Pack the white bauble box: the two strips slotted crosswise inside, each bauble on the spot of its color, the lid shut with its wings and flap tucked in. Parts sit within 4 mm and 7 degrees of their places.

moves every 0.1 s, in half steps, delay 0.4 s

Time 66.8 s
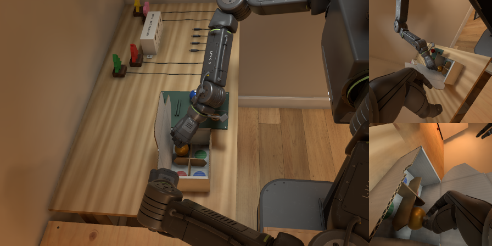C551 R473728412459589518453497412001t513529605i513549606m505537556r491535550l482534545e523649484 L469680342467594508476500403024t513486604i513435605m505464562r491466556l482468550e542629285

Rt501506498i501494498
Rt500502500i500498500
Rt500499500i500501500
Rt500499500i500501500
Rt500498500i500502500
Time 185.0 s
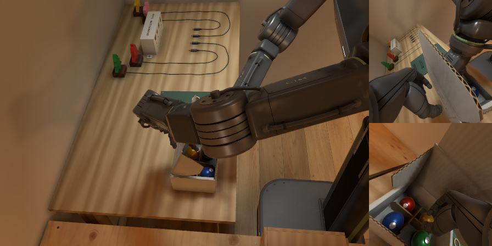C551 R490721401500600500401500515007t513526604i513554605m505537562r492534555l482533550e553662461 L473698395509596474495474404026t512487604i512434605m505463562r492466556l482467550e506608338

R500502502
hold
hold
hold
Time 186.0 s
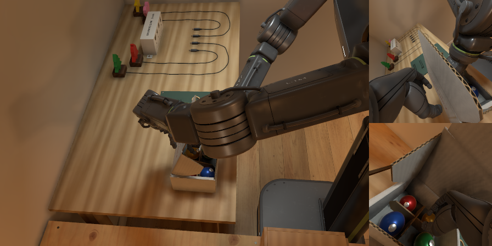C551 R488726401500600500401500515007t513526604i513554605m505537562r492534555l482533550e552662459 L473698395509596474495474404026t512487604i512434605m505463562r492466556l482467550e506608338

R502518502
R502514500
R502508500
hold
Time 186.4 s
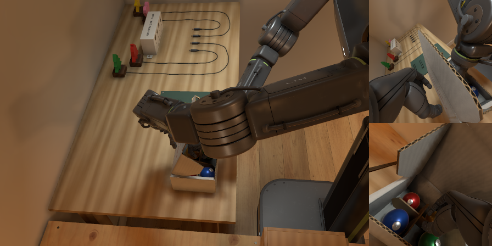C551 R488730401500600500401500515007t513526604i513554605m505537562r492534555l482533550e553662457 L473698395509596474495474404026t512487604i512434605m505463562r492466556l482467550e506608338

hold
hold
Rt500502500i500498500
Rt500504500i500496500
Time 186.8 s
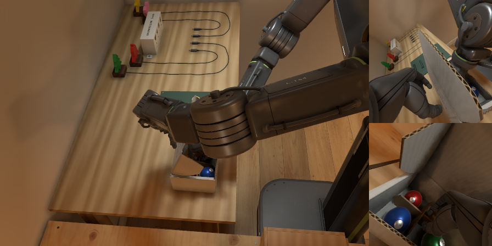C551 R488732401500600500401500515007t513526604i513554605m505537562r492534555l482533550e553662456 L473698395509596474495474404026t512487604i512434605m505463562r492466556l482467550e506608338

hold
Rt500504500i500496500
Rt500503500i500496500
Rt500503500i500496500
Rt500503500i501495500
Rt500503500i501495500
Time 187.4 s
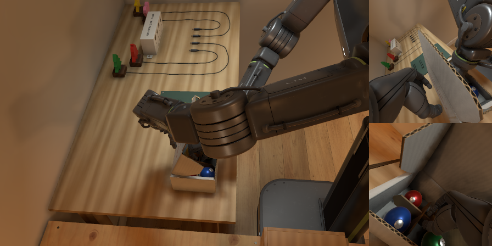C551 R488732401500600500401500515001t513529604i513550605m505537562r492534555l482533550e553662456 L473698395509596474495474404026t512487604i512434605m505463562r492466556l482467550e506608338

Rt500504500
Rt500502499i500497498
Rt501506498i501492497m500500498r500500498l500500499
Rt501510496i502490495m500500497l500500498
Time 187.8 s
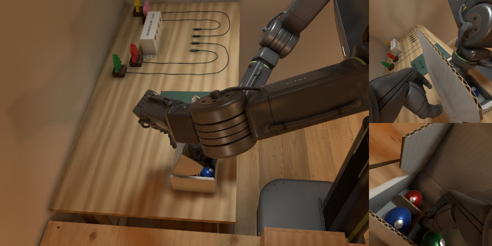C551 R488732401500600500401500515000t513532604i514546606m505537562r492534555l482533550e553662456 L473698395509596474495474404026t512487604i512434605m505463562r492466556l482467550e506608338

Ri502491496r500500497
Ri501490496m500500497l501500498
Rr500500498l501500498
Rm500500497r500500498
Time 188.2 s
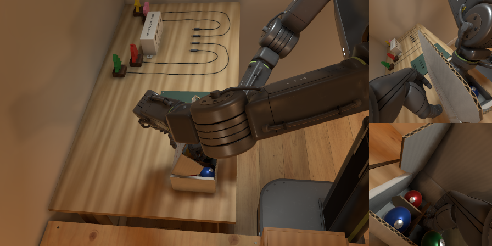C551 R488732401500600500401500515000t513533604i514544605m505537561r492534554l482533549e553662456 L473698395509596474495474404026t512487604i512434605m505463562r492466556l482467550e506608338

Rr500500498l500500498
hold
Rm500500498r500500498l500500498
hold
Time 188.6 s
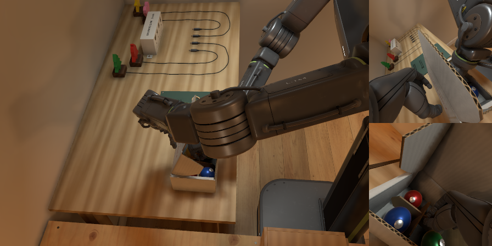C551 R488732401500600500401500515000t513533604i514544605m505537557r492533551l483533546e553662456 L473698395509596474495474404026t512487604i512434605m505463562r492466556l482467550e506608338

hold
R503498504m500500498r500501498l500501499
R503496508500500502500
R505496511
R502498512500502502500
R502498512500504500500
R500500512
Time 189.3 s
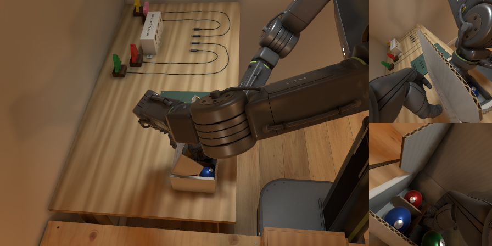C551 R488732401500600500401500515000t513533604i514544605m505537554r492534548l482534544e553662457 L473698395509596474495474404026t512487604i512434605m505463562r492466556l482467550e506608338

R497498508
R495498505
R494498503
R494498503
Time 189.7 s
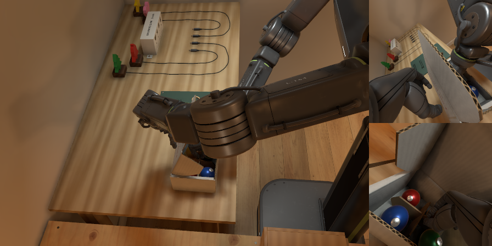C551 R488732403499600500401499516000t513533604i514544605m505537553r492534548l482534543e553663458 L473698395509596474495474404026t512487604i512434605m505463562r492466556l482467550e506608338

R494498503
R494498503
R494498503
R494498503
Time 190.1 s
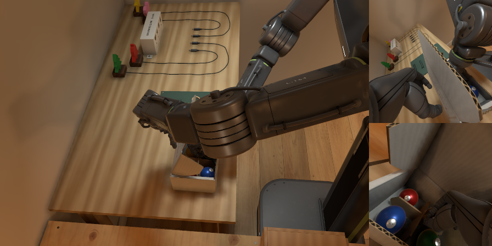C551 R487732403499600500401499517000t513533604i514544605m505537553r492534548l482534543e553662458 L473698395509596474495474404026t512487604i512434605m505463562r492466556l482467550e506608338

R494498501
R494498501
hold
hold
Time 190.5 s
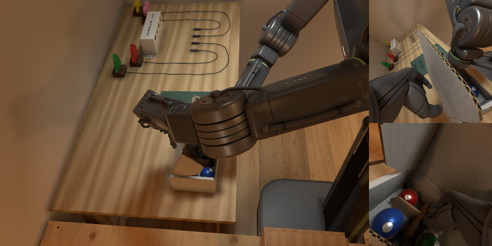C551 R486732404499600500401499517000t513533604i514544605m505537553r492534548l482534543e552662457 L473698395509596474495474404026t512487604i512434605m505463562r492466556l482467550e506608338

R504500501
R508500501
R510500501
R510498501
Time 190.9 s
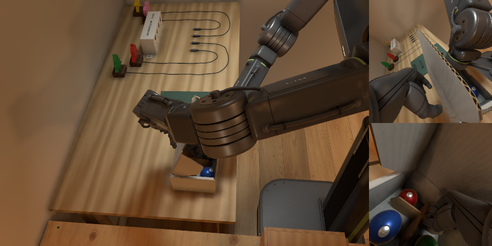C551 R485732404499600500401499517000t513533604i514544605m505537553r492534548l482534543e552662457 L473698395509596474495474404026t512487604i512434605m505463562r492466556l482467550e506608338

hold
hold
hold
hold
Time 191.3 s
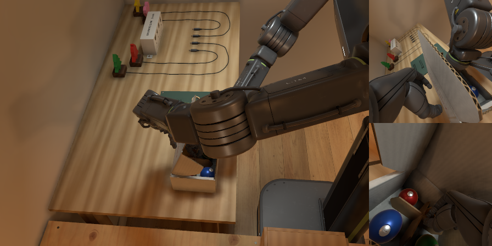C551 R486732404499600500401499517000t513533604i514544605m505537553r492534548l482534543e552662457 L473698395509596474495474404026t512487604i512434605m505463562r492466556l482467550e506608338

R502500500500502500500
R502500500500504500500t502510497m500501499r500501499l500501499
R502498500500506500500
R502498500500506500500
R500498500500506500500
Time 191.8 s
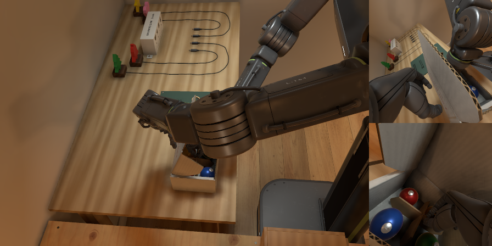C551 R486732404499600500402499517000t513533604i514544605m505537553r492534548l482534543e553662457 L473698395509596474495474404026t512487604i512434605m505463562r492466556l482467550e506608338

R500498500500506500500i502491496r499501500
R502498500500506500500
R502498500500506500500
R502500502500506500500
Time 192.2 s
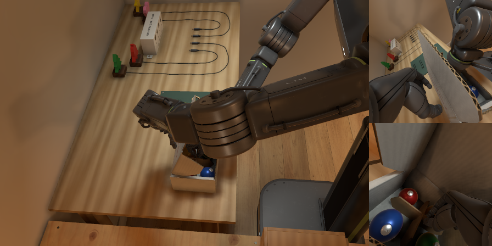C551 R486732404499600500402499521000t513533604i514544605m505538553r492535547l482535543e553662456 L473698395509596474495474404026t512487604i512434605m505463562r492466556l482467550e506608338

R502500502500506500500
R502498502500506500500
R502498500500506500500
R500498500500506500500
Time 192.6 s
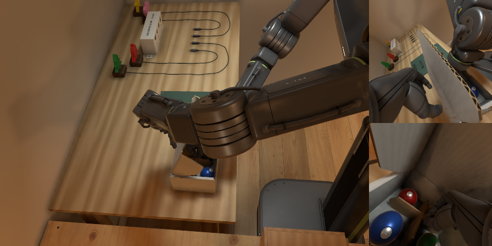C551 R486732404500600500403500524000t513534604i515545605m505538553r491536547l482535543e553662455 L473698395509596474495474404026t512487604i512434605m505463562r492466556l482467550e506608338

hold
R500498500500504502500
R502498500500504502500
R502498500500504500500
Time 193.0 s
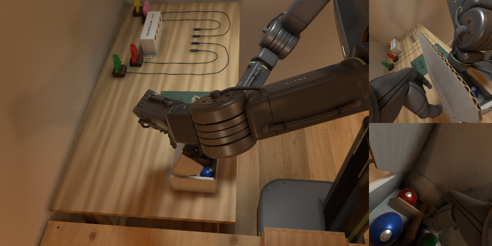C551 R486732404500600500404500527000t513534604i515545605m505538553r491536547l482535543e553662454 L473698395509596474495474404026t512487604i512434605m505463562r492466556l482467550e506608338

hold
hold
hold
hold
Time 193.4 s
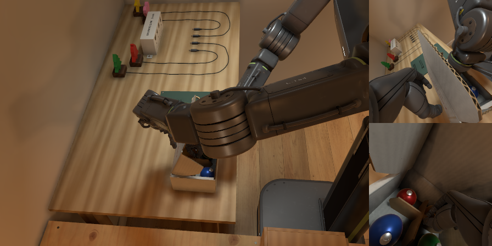C551 R486732404499600500404499529000t513534604i515545605m505538553r491536547l482535543e553662453 L473698395509596474495474404026t512487604i512434605m505463562r492466556l482467550e506608338

R504498503500498502500
R504498503500496502500
R504500503500494500500t503509497i501490497
R504500501500494500500
R502498500500494500500
R502498500500494500500
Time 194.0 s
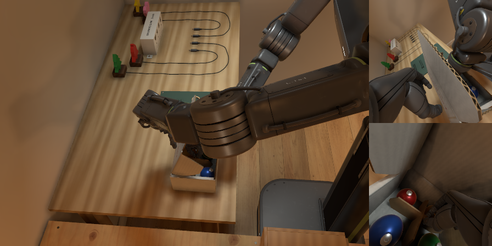C551 R486732404499600500404499529000t513534604i515545605m505538553r491536547l482535543e553662454 L473698395509596474495474404026t512487604i512434605m505463562r492466556l482467550e506608338

R502498500500492500500
R504498501500492500500
R504500501500492500500e492494511
R504500503500492500500e492494511
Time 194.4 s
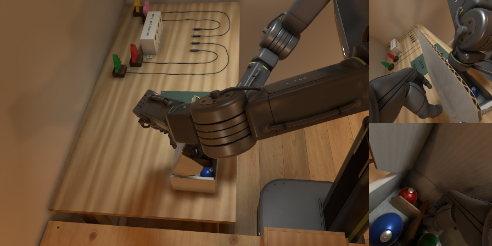C551 R486732404499600500403499526000t514534604i514544606m505538552r491536547l482535543e553662455 L473698395509596474495474404026t512487604i512434605m505463562r492466556l482467550e506608338

R504500503500492500500
hold
R502498500500496500500
hold
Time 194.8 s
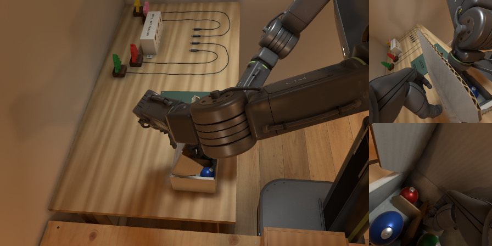C551 R486732403499600500402499522000t514533604i514544606m505538552r491536547l482535543e552662456 L473698395509596474495474404026t512487604i512434605m505463562r492466556l482467550e506608338

hold
hold
hold
hold
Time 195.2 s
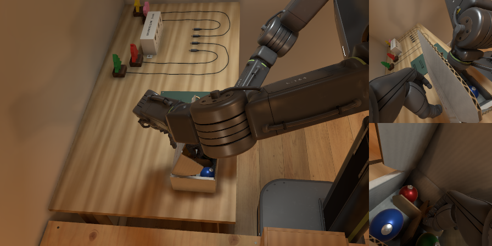C551 R486732404499600500402499519000t514533604i514544606m505538552r491536547l482535543e552662457 L473698395509596474495474404026t512487604i512434605m505463562r492466556l482467550e506608338

hold
Rt501505498i501495498
Rt500501500i500499500
Rt500499500i500501500
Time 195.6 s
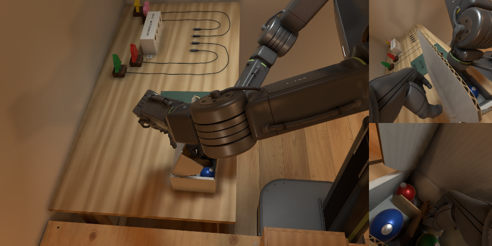C551 R486732404499600500402499518000t514533604i514544606m505538552r491536547l482535543e552662457 L473698395509596474495474404026t512487604i512434605m505463562r492466556l482467550e506608338

Rt500499500i500501500
Rt500498500i500502500
Rt500498500i499504500
Rt500492500i498514500m500499503r500499502l500500501
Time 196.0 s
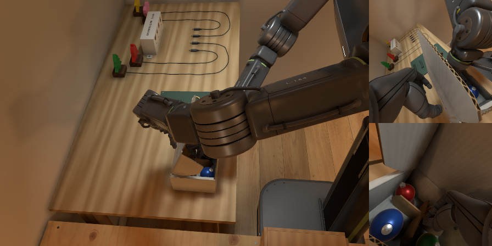C551 R486732403499600500402499518000t514532605i514545606m505538552r491536547l482535543e552662457 L473698395509596474495474404026t512487604i512434605m505463562r492466556l482467550e506608338

Rt500491499i498518499m500500505r500498505l500498504
Rt500494499i499512499m500500505r500500504l500499503
Rt500499500i500502499m500500503r500500503l501499505
Rt499501500i500496500m500498504r500500502
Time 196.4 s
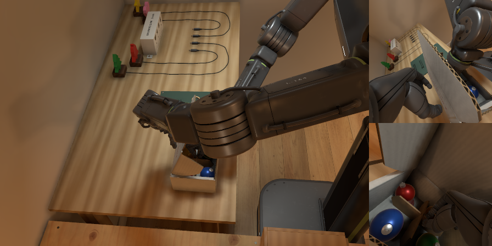C551 R486732404499600500402499518001t513528605i514547607m505538553r491535547l482535543e552662457 L473698395509596474495474404026t512487604i512434605m505463562r492466556l482467550e506608338

Rl501499503
Rm500499503r500500502l500499502
Rm500500502l500500501
R502496500r500500502l500500501
